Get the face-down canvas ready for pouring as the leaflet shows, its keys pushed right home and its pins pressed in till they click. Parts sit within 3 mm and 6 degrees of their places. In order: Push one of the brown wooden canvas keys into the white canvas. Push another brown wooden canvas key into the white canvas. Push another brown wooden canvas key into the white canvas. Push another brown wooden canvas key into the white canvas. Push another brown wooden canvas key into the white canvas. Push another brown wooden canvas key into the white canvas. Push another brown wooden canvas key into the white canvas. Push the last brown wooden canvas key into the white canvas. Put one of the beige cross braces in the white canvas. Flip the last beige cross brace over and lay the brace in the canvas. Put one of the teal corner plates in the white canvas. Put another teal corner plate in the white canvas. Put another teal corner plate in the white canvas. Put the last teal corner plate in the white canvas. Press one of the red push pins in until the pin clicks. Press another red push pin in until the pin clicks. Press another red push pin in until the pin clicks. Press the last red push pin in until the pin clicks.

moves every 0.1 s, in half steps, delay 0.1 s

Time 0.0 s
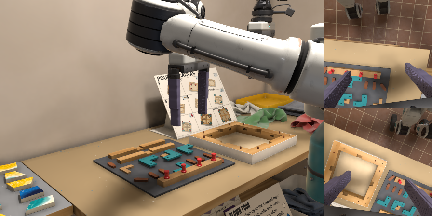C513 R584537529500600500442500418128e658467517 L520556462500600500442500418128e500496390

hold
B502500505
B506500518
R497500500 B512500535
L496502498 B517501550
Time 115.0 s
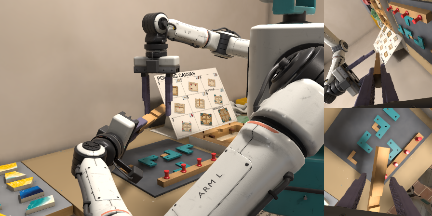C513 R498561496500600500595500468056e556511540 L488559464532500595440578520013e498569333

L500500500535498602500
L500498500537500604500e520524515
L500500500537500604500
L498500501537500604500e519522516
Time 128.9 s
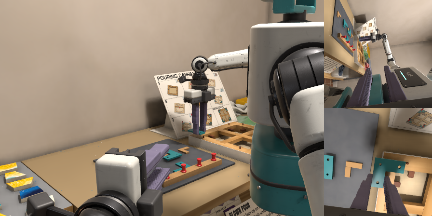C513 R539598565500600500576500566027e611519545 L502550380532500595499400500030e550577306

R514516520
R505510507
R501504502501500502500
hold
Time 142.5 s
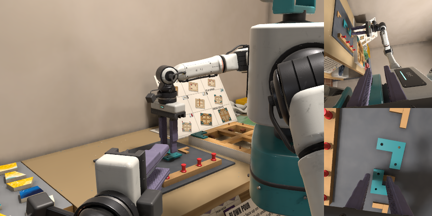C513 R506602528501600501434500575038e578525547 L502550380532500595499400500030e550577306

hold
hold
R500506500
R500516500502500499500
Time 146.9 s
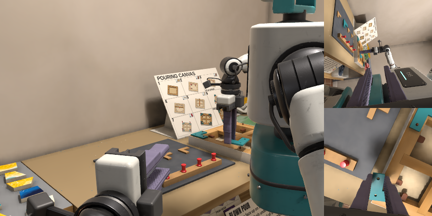C513 R564596531501600500562499579027e638512531 L502550380532500595499400500030e550577306

R541512503500528500500e540494467
R526516502500518500500
R513516501500510500500
R506510501 L500500500
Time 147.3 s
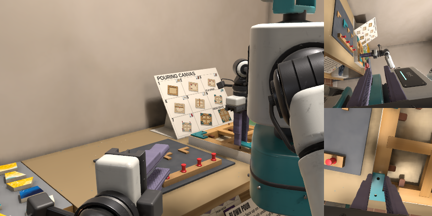C513 R571599532500600500575500566027e643511526 L502550380532500595499400500030e550577306

hold
R500500500
hold
R500502500
R500504500
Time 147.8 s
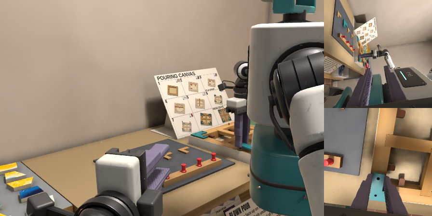C513 R572600532500600500575499566027e643511526 L502550380532500595499400500030e550577306

R500508500500500503500
R500510500
R500508500
R502510499
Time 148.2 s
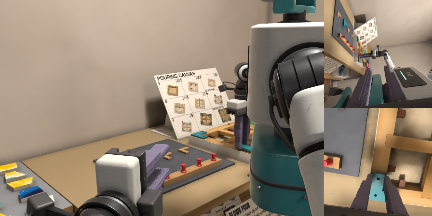C513 R572602532499600500575500566027e644511526 L502550380532500595499400500030e550577306

R502510499
R502508499
hold
hold
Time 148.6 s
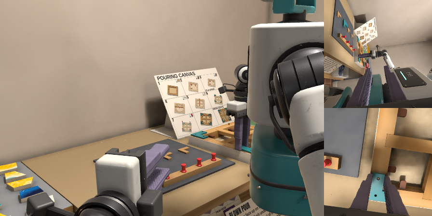C513 R572603532499600500575500566027e643511527 L502550380532500595499400500030e550577306

R502504499
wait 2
R502504499500500500515
R502504499500500500511
hold
R502502499
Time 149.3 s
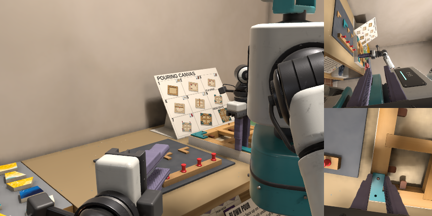C513 R572603532499600500575500566027e643511527 L502550380532500595499400500030e550577306

hold
hold
R500500500
R500492500
R497482500
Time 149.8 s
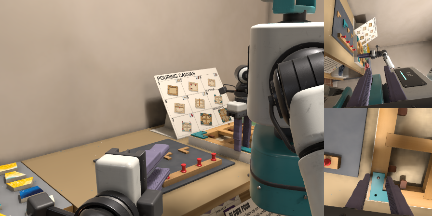C513 R572603532499600500575500566038e643511527 L502550380532500595499400500030e550577306

R486472498
R468468493
R443476489
R422488484
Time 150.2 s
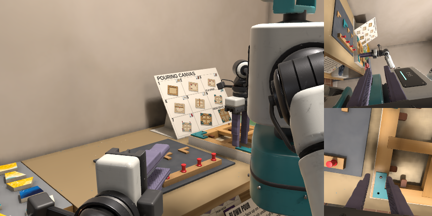C513 R567597531499600500575501566038e639512531 L502550380532500595499400500030e550577306

R410496483
R406500481
R405502479
R405500479
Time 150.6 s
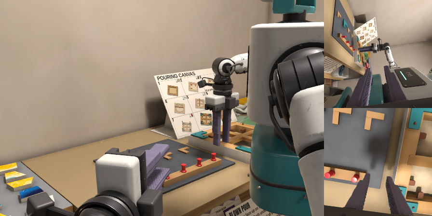C513 R548596527500600500575500566038e617517543 L502550380532500595499400500030e550577306

R403500480501502502500
R403500480
R403500480e394512513
R403500480
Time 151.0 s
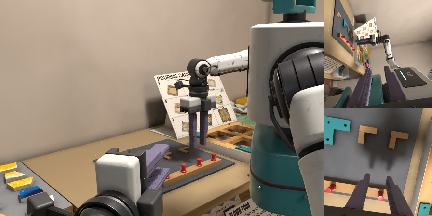C513 R526596522500600500576500565038e594521548 L502550380532500595499400500030e550577306

R403498480
R405500479
R406502481500502503500
R410504480
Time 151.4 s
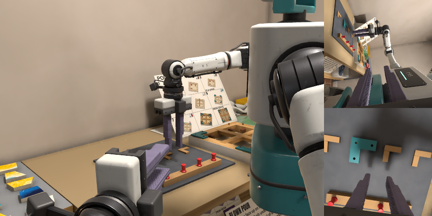C513 R505596518500600500576500565038e572524546 L502550380532500595499400500030e550577306

R427514483
R446524489
R470528496
R489524498
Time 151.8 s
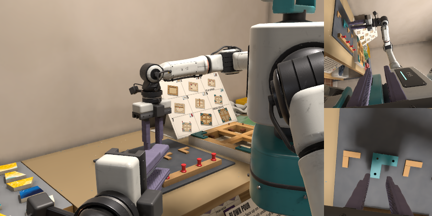C513 R491600514499600500577500564038e561527542 L502550380532500595499400500030e550577306

R497512500
R500504500
hold
hold
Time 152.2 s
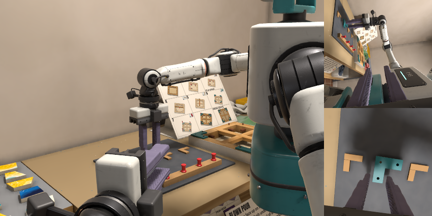C513 R490602514499600500577501564038e561527542 L502550380532500595499400500030e550577306

R501506502
R500514503500500497500
R500524503e493500497
R500528500
R500522500
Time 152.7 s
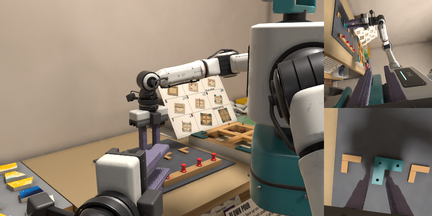C513 R490606515500600500577500564038e559528542 L502550380532500595499400500030e550578306

R500514500
hold
hold
R500500500500502500462
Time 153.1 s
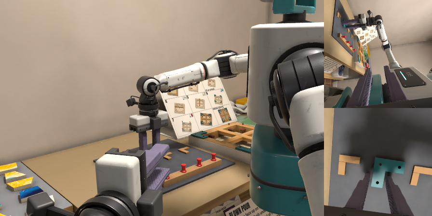C513 R490609515500600500577500564038e559529541 L502550380532500595499400500030e550578306

hold
R500500500500500500500
hold
hold
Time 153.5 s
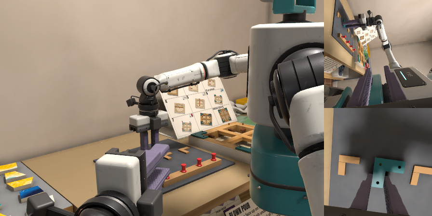C513 R490609515500600500577500564027e559529541 L502550380532500595499400500030e550578306

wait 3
R500488500
R501474502
R503456505500502500500
R510446510500506500500
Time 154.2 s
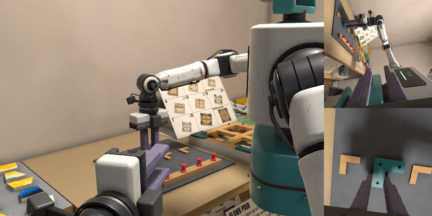C513 R490605515500600500577500564027e560527542 L502550380532500595499400500030e550578306

R525452529500514500500
R545470549499522498500
R559488563499528498500
R565496572500532500500
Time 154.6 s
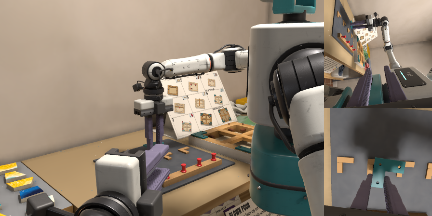C513 R497596523500600500584500554027e571524546 L502550380532500595499400500030e550578306

R567500575500534500500
R567500575499534498500
R567502575500534497500
R567502575502534499500
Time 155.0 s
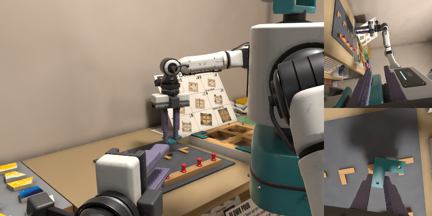C513 R512596539500600500595500530027e588522548 L502550380532500595499400500030e550578306

R567500575500534500500
R567498575500536500500
R567500575502534499500
R567500575502534499500
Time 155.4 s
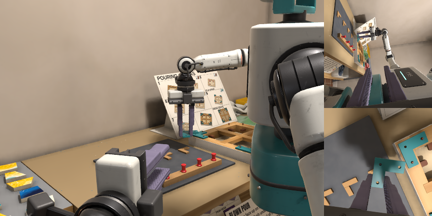C513 R527596556500600500600500504027e603520547 L502550380532500595499400500030e550578306

R567500575500534500500
R569500574500534500500
R570500575502534499500
R567500575502534499500
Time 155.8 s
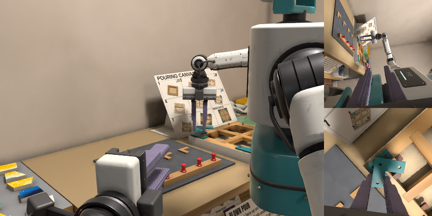C513 R542596572500600500598500478027e612518545 L502550380532500595499400500030e550578306

R566500576500534500500
R569500576500534500500
R567500575502534499500
R567500575502536499500
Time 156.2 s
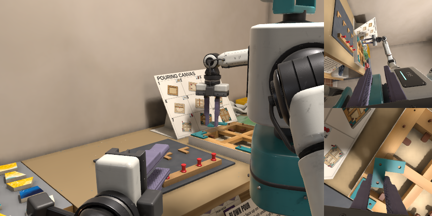C513 R556596589500600499589500454027e616517544 L502550380532500595499400500030e550578306

R567500575502536499500
R566502573502534499500
R559506566502530499500
R549512556502524499500
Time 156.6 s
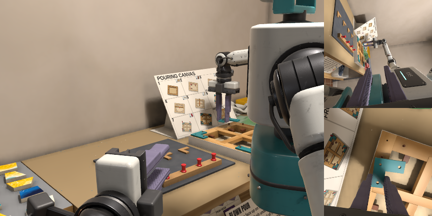C513 R571596605500600499573500432027e613518545 L502550380532500595499400500030e550578306

R534516537502516499500
R518516519502508499500
hold
R501502502
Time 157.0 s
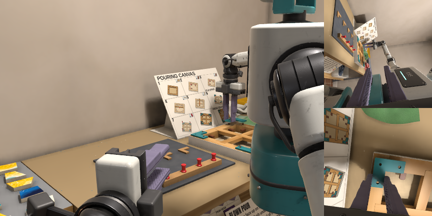C513 R577600612500600500566500425027e610519546 L502550380532500595499400500030e550578306

hold
hold
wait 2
R497500500
hold
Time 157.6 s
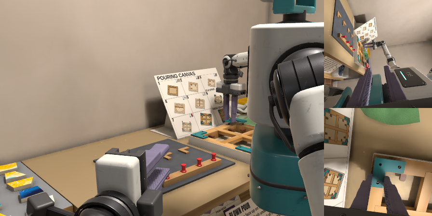C513 R577600612500600500566500425027e610519546 L502550380532500595499400500030e550578306

hold
R499500498
hold
hold
R503504500501502502500
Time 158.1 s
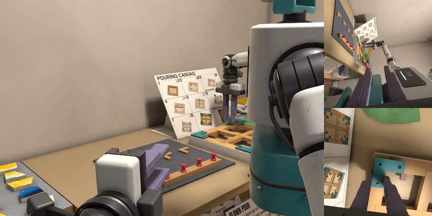C513 R577600612500600500566500425027e610519546 L502550380532500595499400500030e550578306

R503510500
R503510500498502501500
R501510502
R500510500
